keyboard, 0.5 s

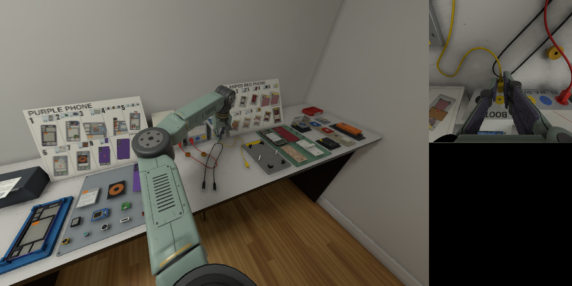R 25 445 637, -7 98 18, -92 0 -39, 11. Base. Camera 1320, 0 61 80, 100 0 0

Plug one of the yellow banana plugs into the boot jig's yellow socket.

> a2 r1 w6 j1 x11
